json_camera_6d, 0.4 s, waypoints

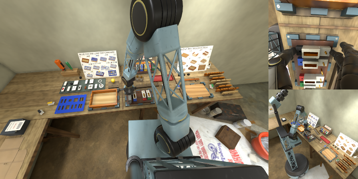R -47 67 928, 0 55 84, -11 -83 54, 109, tips 0 -67 176, 30 95 176, 0 65 178, -30 95 176. Base. Head -2 56. Camera 859, 0 -56 -83
{"arm": {"position": [-0.047, 0.067, 0.928], "rotation": [-0.994, 0.086, -0.062, -0.106, -0.832, 0.544], "gripper": 0.109, "thumb": [0.000, -0.067, 0.176], "index": [0.030, 0.095, 0.176], "middle": [0.000, 0.065, 0.178], "ring": [-0.030, 0.095, 0.176]}, "base": [0.000, 0.000, 0.000], "head": [-0.039, 0.979]}

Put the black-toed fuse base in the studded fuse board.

{"arm": {"position": [-0.047, 0.069, 0.931], "rotation": [-0.994, 0.086, -0.062, -0.105, -0.833, 0.543], "gripper": 0.094, "thumb": [0.000, -0.037, 0.175], "index": [0.030, 0.095, 0.176], "middle": [0.000, 0.018, 0.173], "ring": [-0.030, 0.095, 0.176]}, "base": [0.000, 0.000, 0.000], "head": [-0.039, 0.979]}
